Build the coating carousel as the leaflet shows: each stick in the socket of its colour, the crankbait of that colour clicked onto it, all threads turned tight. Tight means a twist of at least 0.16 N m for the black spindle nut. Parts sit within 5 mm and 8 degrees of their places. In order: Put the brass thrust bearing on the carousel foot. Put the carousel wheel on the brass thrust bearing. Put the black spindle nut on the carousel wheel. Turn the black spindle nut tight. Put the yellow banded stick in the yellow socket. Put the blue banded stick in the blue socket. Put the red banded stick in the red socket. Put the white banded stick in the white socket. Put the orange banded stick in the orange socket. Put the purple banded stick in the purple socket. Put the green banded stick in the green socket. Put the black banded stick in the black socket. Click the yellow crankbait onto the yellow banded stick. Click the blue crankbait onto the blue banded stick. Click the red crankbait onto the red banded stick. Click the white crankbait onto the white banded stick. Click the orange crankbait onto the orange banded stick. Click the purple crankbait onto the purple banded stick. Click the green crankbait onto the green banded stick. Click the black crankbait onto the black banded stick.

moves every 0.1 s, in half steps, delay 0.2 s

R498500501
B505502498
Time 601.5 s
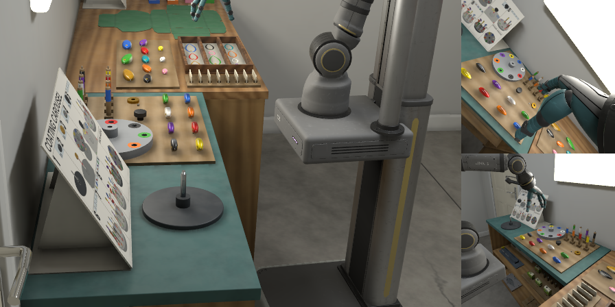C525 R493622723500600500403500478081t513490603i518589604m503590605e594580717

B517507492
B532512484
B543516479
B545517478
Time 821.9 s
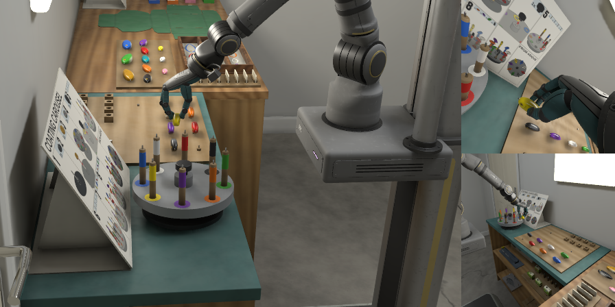C525 R473659638501600499401501514011t512527605i520550606m506550605e562565645

R469432371500538502500
R474448366500538502500
R479466359500540500500
R485482354500540500500
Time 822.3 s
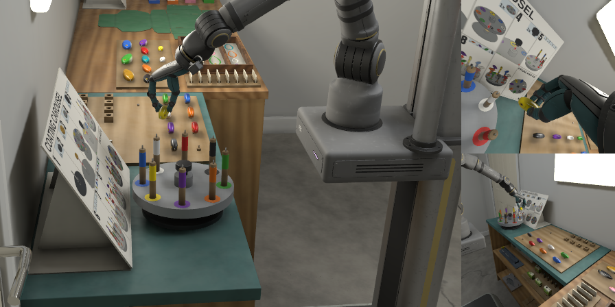C525 R468647620500600500405500532011t512527605i520550606m506550605e563567634

R492492349500540500500
R497496353500540500500
R503498356500538502500
R507506375498534502500
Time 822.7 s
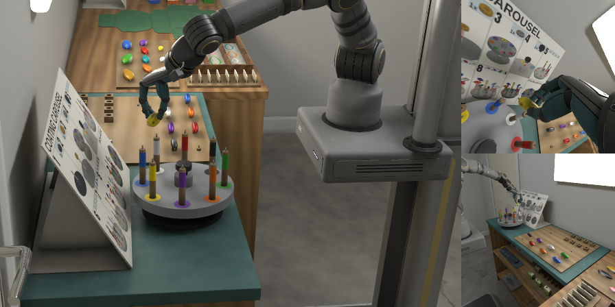C525 R465644598500600500415500552011t512527605i520550606m506550605e559576621

R510518402498526502500
R508532432498518500500
R506540462
R502538482
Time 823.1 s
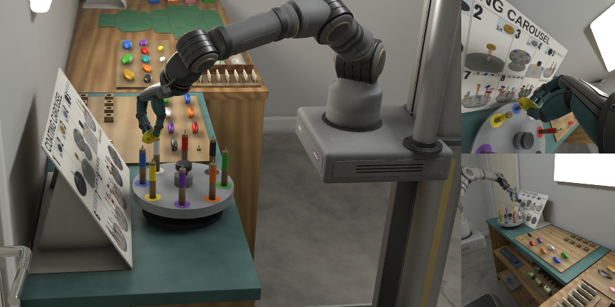C525 R466645579499600500425499566011t512527605i520550606m506550605e552591610

hold
hold
hold
R500500502
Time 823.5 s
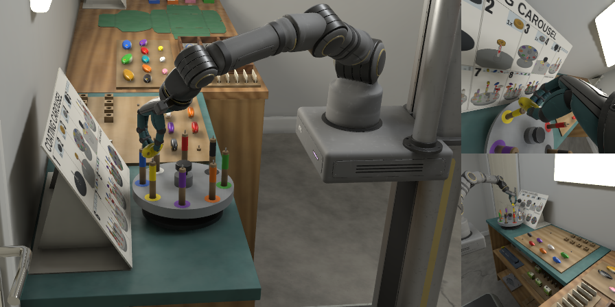C525 R466651575499600500427500568011t512527605i520550606m506550605e550597607

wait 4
R499498504
hold
hold
hold
R500500502500504500500
R499502504500516500500
R499506504500526500500
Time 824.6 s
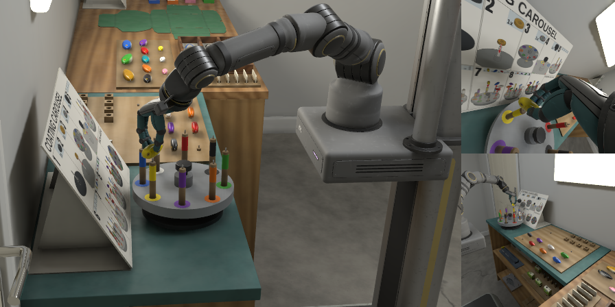C525 R466651575499600500427500568011t512527605i520550606m506550605e550597607

R499508504500524500500
R499510504500516500500
R499510504
R500510502
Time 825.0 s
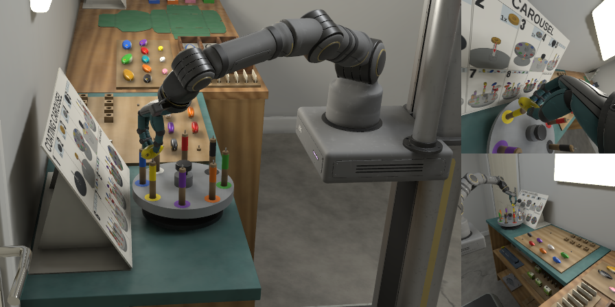C525 R466651575499600500434499575011t512527605i520550606m506550605e547600607

R500510502
R500508502
R500506502
hold
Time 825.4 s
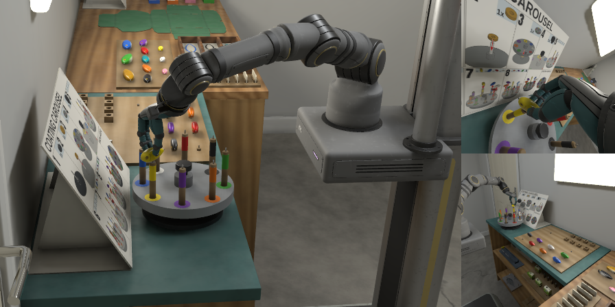C525 R466653576499600500436499577011t512527605i520550606m506550605e547602607

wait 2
R500500502t501508498i499494498
Rt502515496i499491497m499494498
R500502502t503522492i498488495m499491496
R500504502i497487495
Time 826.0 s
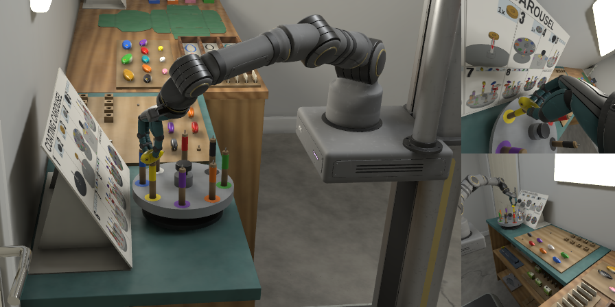C525 R466654576499600500436499577011t512527605i520550606m506550605e547602607

R500506502t503522491m499490495
R500508502
R500512502
R500514502t504521492i498487495m500489495
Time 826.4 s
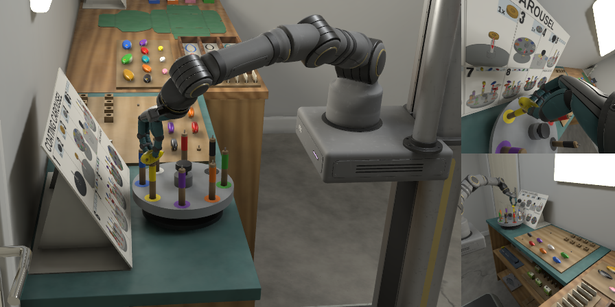C525 R466654576499600500436499577009t512528604i520549606m505550605e547602606

R500518502
R500522502
R500526500
R500528500
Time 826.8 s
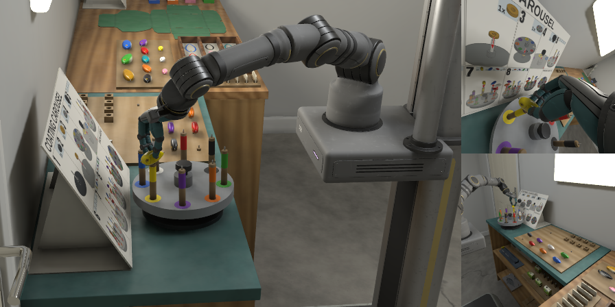C525 R466655576499600500436499577009t512528604i520549606m505550605e547602606

R500528500
hold
hold
hold
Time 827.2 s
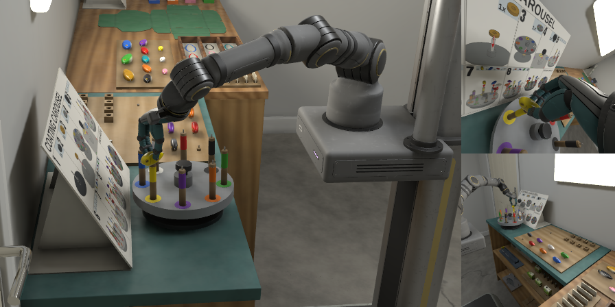C525 R466655576498600500436499577010t511527605i521549606m505550605e547603606

R500514500t503519494i498490497m499492497
R500506500t503516495i498492497m499494498
R498500500t502513496i498493498m500495498
R498498500t502509498i499495499m500496499
R500496500t501503499i500498499m500499499
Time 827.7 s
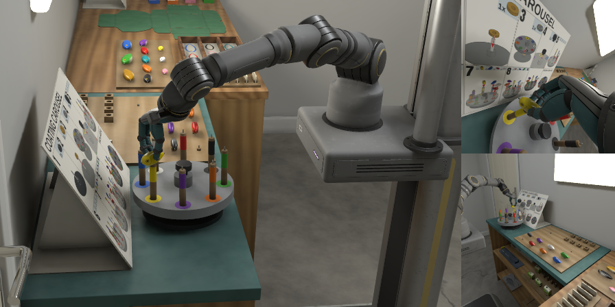C525 R466655576499600500436499577010t511527605i521549606m505550605e547603606

R500496502t500499500i501500500m500500499
R500496502t500499500i500501500m500501500
Rt500498500i500502500m500502500
Rt500498500i499503500m500503500
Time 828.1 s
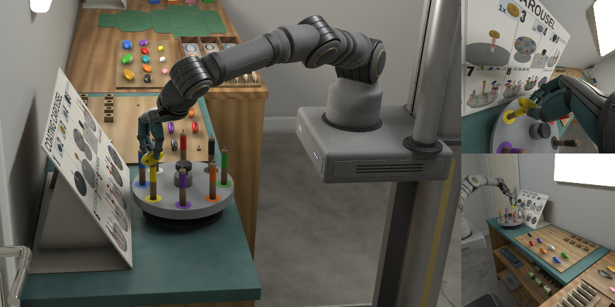C525 R466655575499600500436499577012t511526605i521550606m505550605e547603606

R500496502t500498500
R499480504t500493499i500509499m500508500
R500462510500496500500t501489499i500513499m500513500
R500446531500488502500t501485500i500517500m500517501
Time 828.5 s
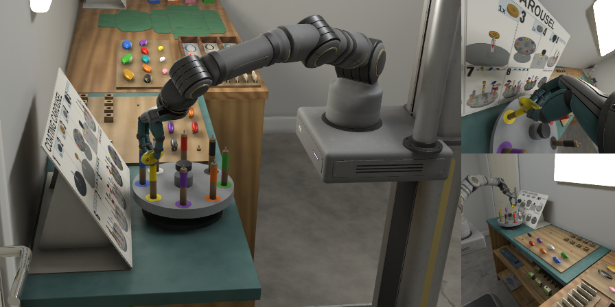C525 R466654576499600500436499577016t511524605i520552606m505553605e547602606

R501444555500478502500t501483500i499518500m500518500
R501454586499468504500t501482500i499518500m500519500
R502472611501460504500t501485500i500514500m500515500
R505492627501452504500m500509500
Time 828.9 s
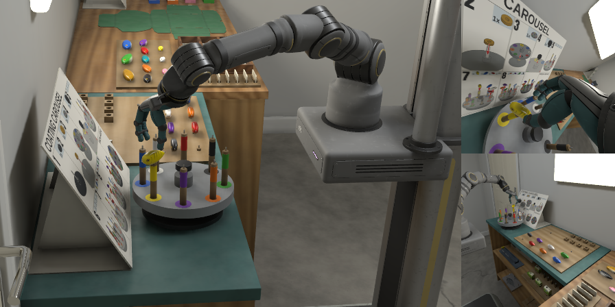C525 R466647580498600500431499573052t512507605i520572606m505572605e552591609

R506506632503450505500
R508514634503448505500
R508516634503448505500
R508518634503448505500
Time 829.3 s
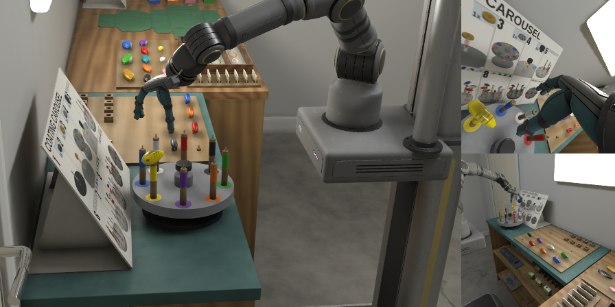C525 R466645598496600500416496554076t513495605i520583606m505583605e561576620

R506520634503448505500
R506522634503448505500
R504524629503450505500
R503520615503456505500
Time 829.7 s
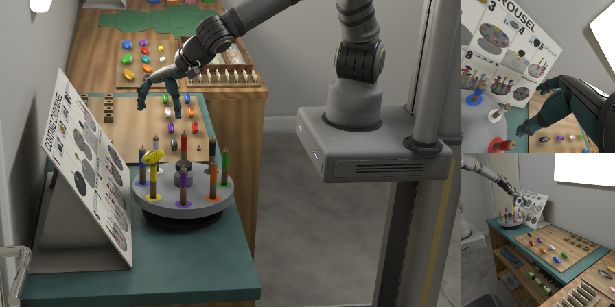C525 R467648618493600500404493529076t513495605i520583606m505583605e564567634

R503518596503464505500
R502514582503468505500
R502512572504472503500
R501510566504476503500
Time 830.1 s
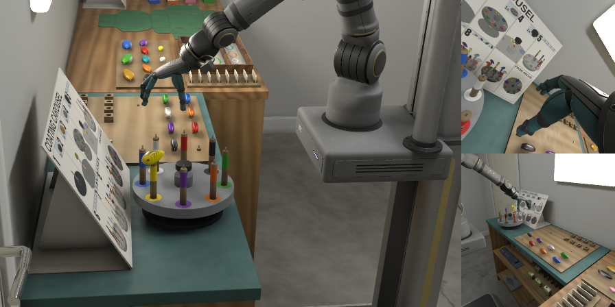C525 R468651635491600500401491506076t513495605i520583606m505583605e563564646

R500508559504478503500
R501508555502480502500
R500508553502480502500
R500508553502480502500e497504567
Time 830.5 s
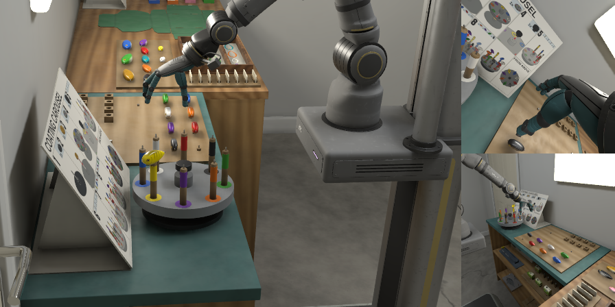C525 R468653645490599500401490493076t513495605i520583606m505583605e562563656

R498508559504478503500
R500510569503474505500
R500512580503470505500
R499512596503464507500
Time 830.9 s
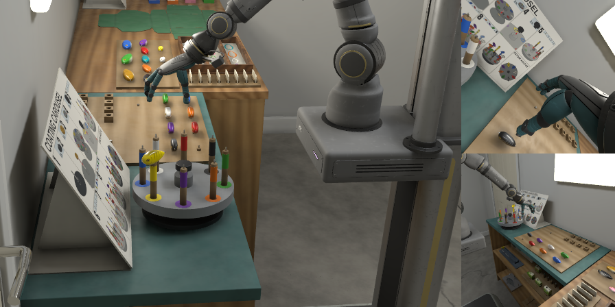C525 R468655653489599500402489482076t513495605i520583606m505583605e561564667

R500512610505458507500
R499516626505462507500
R501522637503474507500
R504526644501492506500
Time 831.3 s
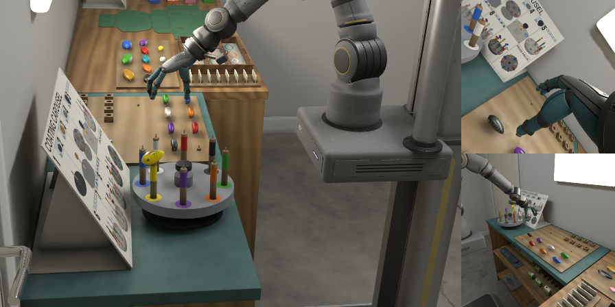C525 R468657667486599500408487464076t513495605i520583606m505583605e562571686

R505528648498510508500e523544570
R504528650496522507500e521540557
R504530650494530507500e520542551
R504530650494532507500e518546551
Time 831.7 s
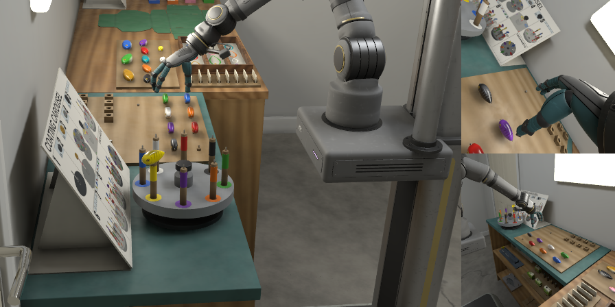C525 R468661689483598499410484459076t513495605i520583606m505583605e566578699

R504530650494532507500e517548548
R504530652495532505500e513550546
R504530650494532507500e509554545
R504530650494532507500e504554540
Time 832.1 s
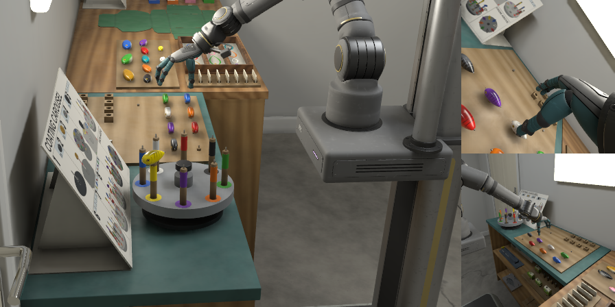C525 R469665709479598499406480473076t513495605i520583606m505583605e568583705

R505528646494532507500e501556537
R503532625495528505500
R502540600495522503500
R501546566497516504500
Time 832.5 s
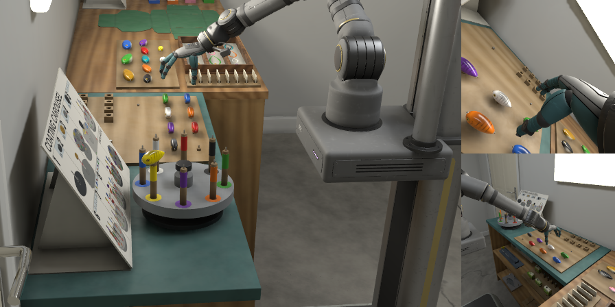C525 R470670734476597500403476491076t513495605i520583606m505583605e568594712

R500550539
R500540518
R501526506500502500500
hold
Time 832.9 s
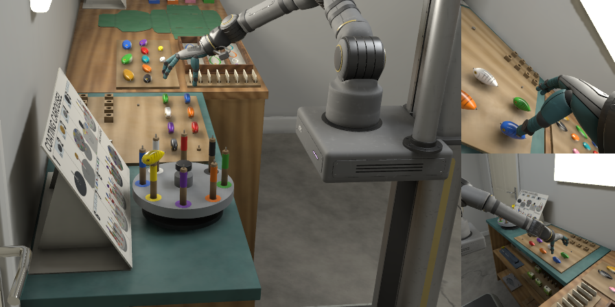C525 R470676745474597500403474500076t513495605i520583606m505583605e568601716

hold
hold
hold
hold
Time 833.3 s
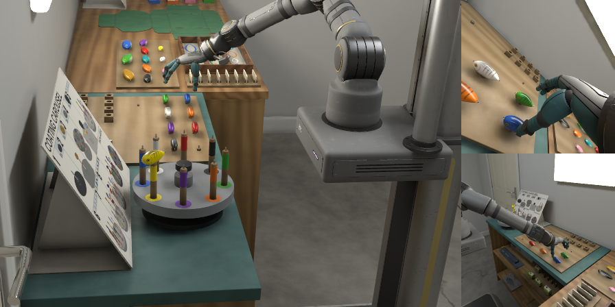C525 R470679745474597500403474500076t513495605i520583606m505583605e568602716

hold
R498500498
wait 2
R499514496
R497528493
R498538491
R494540491
R485528483
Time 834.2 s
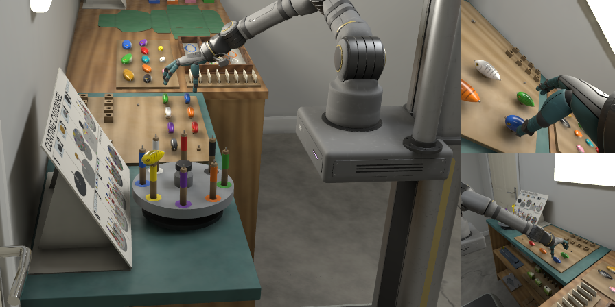C525 R470680745474597500403474500076t513495605i520583606m505583605e567603717

R476516477
R462506478
R454502485
R451500502
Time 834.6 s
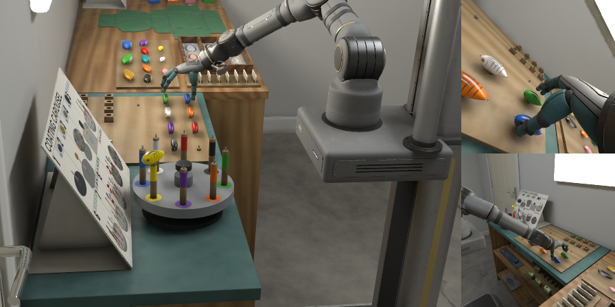C525 R468685743474597500403474500076t513495605i520583606m505583605e566606718

R453500519
R465500534
R477498542
R490500539
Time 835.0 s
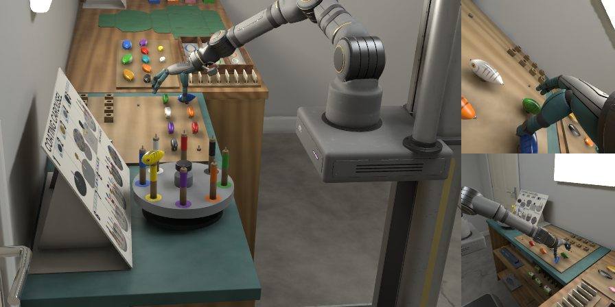C525 R461686742474597500403474500076t513495605i520583606m505583605e560608716

R500496533t500503500i500499500m500497500
R502484519500498498500t500508500i500493500m500492500
R501472506501494496500t500512500i500490500m500488500
R507466497504484491500t500511500i500491499m500488500
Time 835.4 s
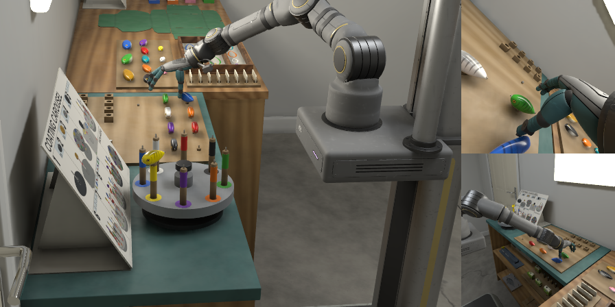C525 R459686749474597500403474500074t513496605i520582606m505582605e556611716

R518472493505474485500t500511500i500491499m500488500
R532482492504466478500t500511500i500490500m500488500
R547492491505462476500t500511500i500488500m500489500
R555498491505460475500t500510500i500489500m500495500
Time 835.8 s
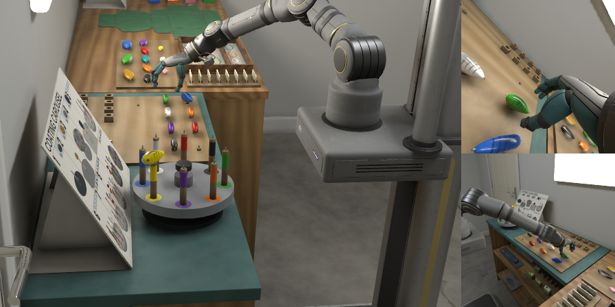C525 R460681749479598499403479491047t513509605i520570605m505568605e554608714

R559500490505460475500t500503500i500494500m500496500
R555502491505464476500t500503500i500497500
R547502491504468478500t500502499i499498499m500497499
R534502495503478484500t500502500i500499500m500499500
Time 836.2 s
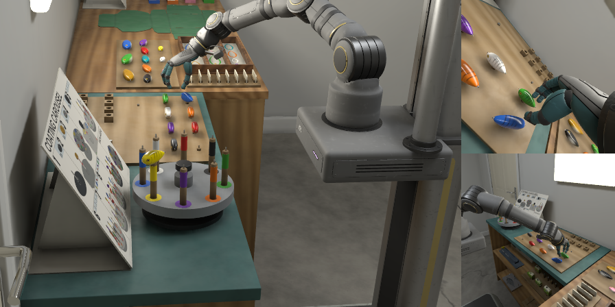C525 R469681747492600499405492471028t513519605i520559605m505560605e554607713

hold
hold
hold
hold
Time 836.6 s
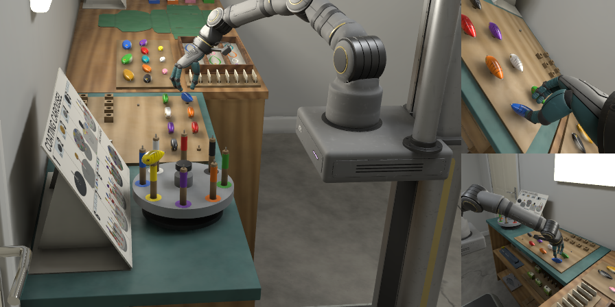C525 R474681747500600500408500460025t513520605i520558605m505558605e554607713

hold
R498482500499506504500t500495500i500505500m500505500
R494468501498514510500t500489500i500511500m500511500
R491460502498526518500t500484500i500516500m500516500
R489464502498534522500t500482500i500518500m500518500
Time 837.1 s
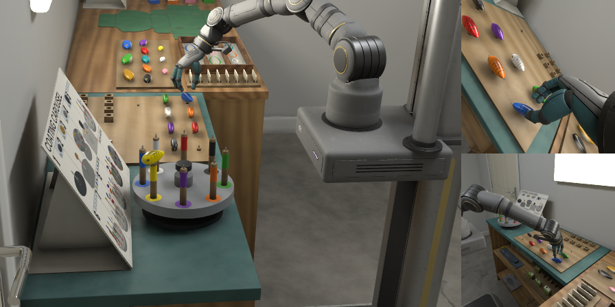C525 R474680747499600500408499461029t513519605i520560605m505560605e555605713

R487472504497540526500t500483500i500516500m500516500
R487478504495542525500
R487492504492542527500
R487504504493540525500
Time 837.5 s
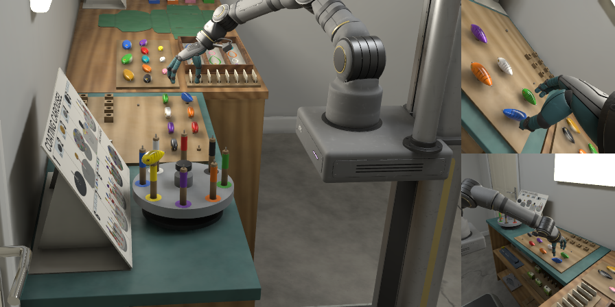C525 R472675747488599500403488477070t513498605i520581606m505580606e561600713

R491520502494532519500
R494532501
R498528500497510505500
R498518500
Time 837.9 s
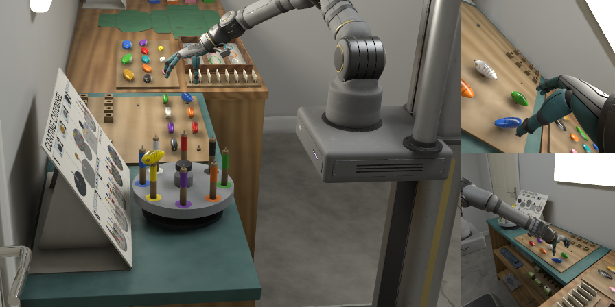C525 R470675748477597500403477496076t513495605i520584606m505583605e565600715

R500508500500502502500
hold
hold
R498500500
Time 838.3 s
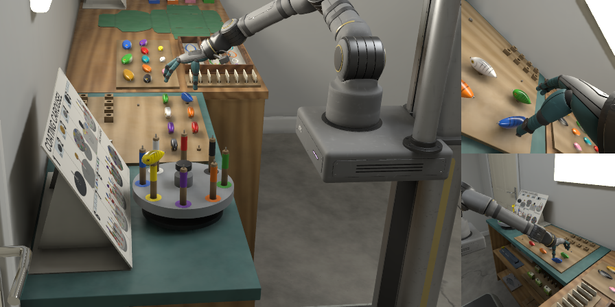C525 R470679748474597500403474500076t513495605i520584606m505583605e567602716

R498502500
R498512500
R498524500
R498534500
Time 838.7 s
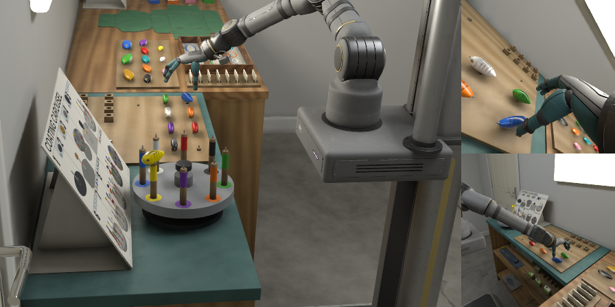C525 R470679748474597500403474501076t513495605i520584606m505583605e567603716

R498536500
R499530494
R498520487
R496510479
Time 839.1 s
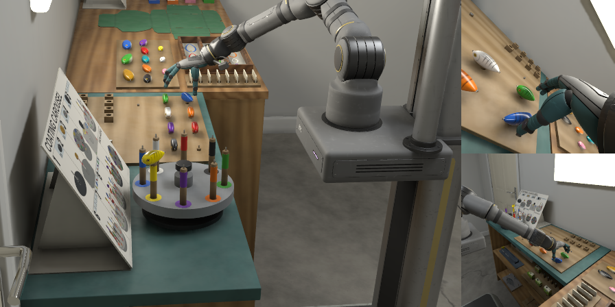C525 R470684748474597500403474501076t513495605i520584606m505583605e567606717

R491506472
R488502471
R487498475t500501500i500498500m500498500
R491482486501498496500t500507500i500492500m500492500
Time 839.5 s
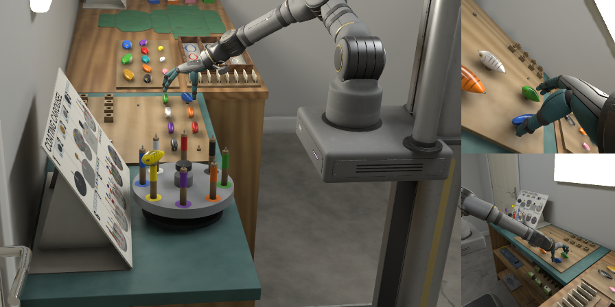C525 R469686744474597500403474501076t513495605i520584606m505583605e567607718

R499466496500496492500t500510500i500489500m500489500
R509466506502490480500t500510500i500490500m500488500
R519476516502486470500t500509500i500490500m500488500
R528488522502482462500t500509500i500489500m500488500
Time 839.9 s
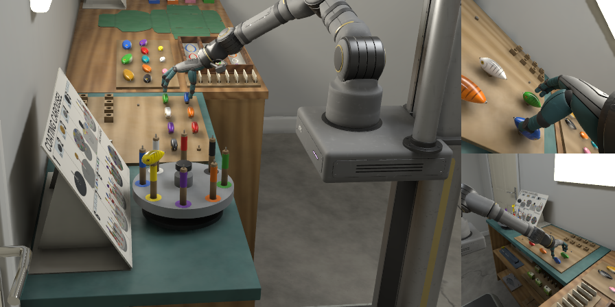C525 R469683743477597500403477499057t513504605i520573606m505573606e564602716

R532496525502482460500t500508500i500489500m500488500
R525498519502486470500t500508500m500494500
Rt500509499i500494499m500495499
Rt500501499m500497499
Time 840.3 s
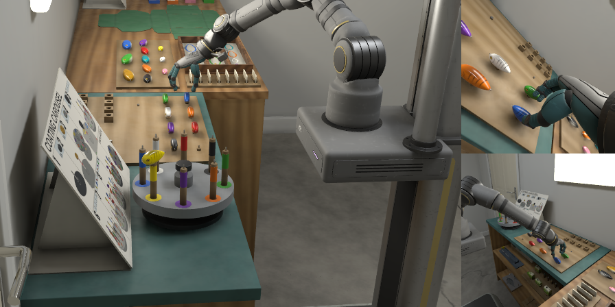C525 R474682746496600500401496489035t513513605i520561606m505560606e556599711

Rt500503499i499495499m500496499
R500498500500500498500t500503500i500499500m500499500
Rt500504500
Rt500501500
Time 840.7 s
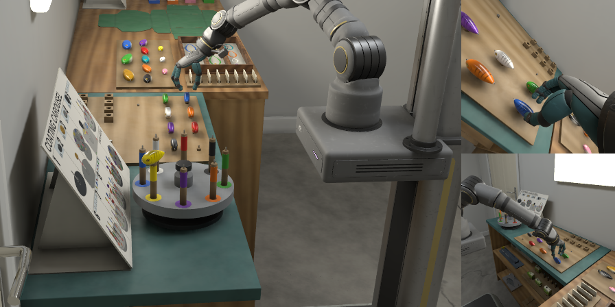C525 R474681747499600500401499488028t513517604i520557605m505557605e555599711

R500500500t500501500i500500501
R500506498500506500500i500501500m500501500
R500516498500512500500
R501528496500512498500
R498538498
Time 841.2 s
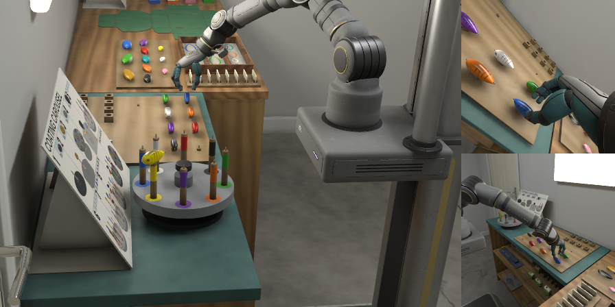C525 R475682747500600500400500490026t513520604i520558605m505558605e555599710

R498532498
R498520500500502500500
hold
Rt499503500i500498500m500498500
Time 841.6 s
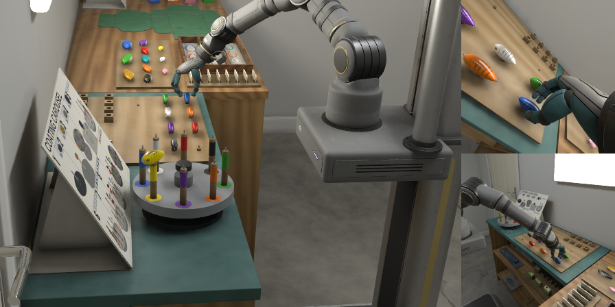C525 R475687747501600500400501494026t513520604i520558605m505558605e554600711

Rt499505500i500496500m500496500
hold
Rt500504500i500496500m500496500
Rt500504500i500496500m500496500
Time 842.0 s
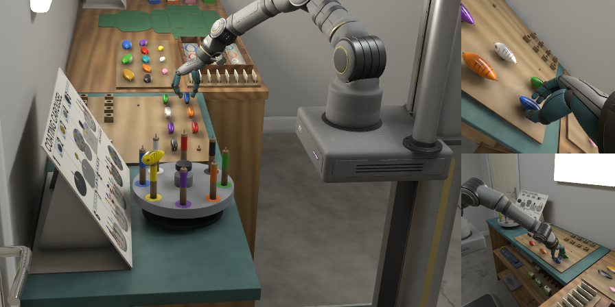C525 R474687747500600500400500494019t512524604i520555605m505555605e554601711

Rt500504500i500496500m500496500
Rt500504500i500496500m500496500
Rt500499500i500496500m500501500
Ri500495500m500501500
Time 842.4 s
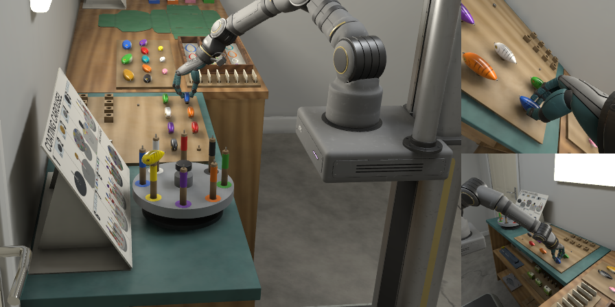C525 R475687747500600500400500494013t513526605i520552605m505552605e554601711

Rt500505498i499499499m500498499
Rt501508498m500497499
hold
Rt501506499
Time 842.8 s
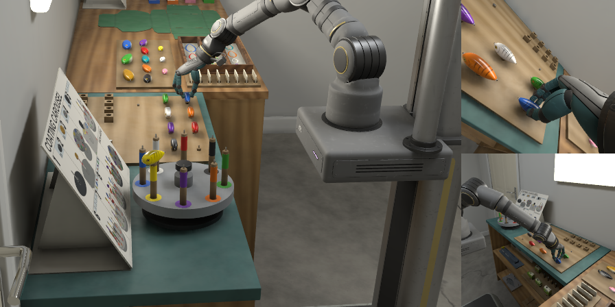C525 R474687747500600500400500494012t512527604i520550605m506552605e554601711

Ri500498500
hold
hold
hold
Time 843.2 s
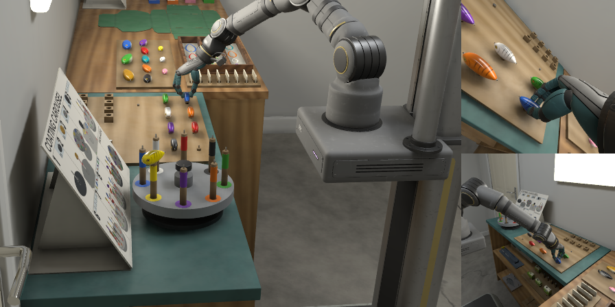C525 R475687747500600500400500494011t513527604i520551605m506552605e554601711

R500490498
R500478498
R499458494500498500500
R497442485500496500500
R494438458500488500500
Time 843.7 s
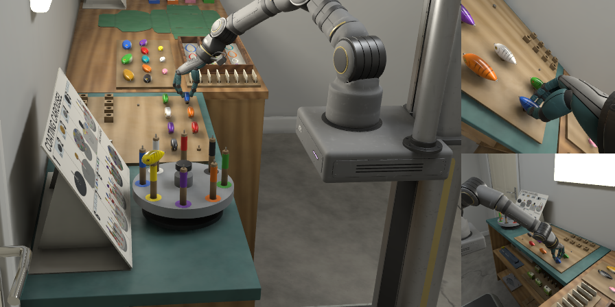C525 R475686747500600500400500494011t513528604i520551605m506552605e555600711

R492446427500480500500
R489454394500470500500
R488458369500462500500
R487460354500458500500
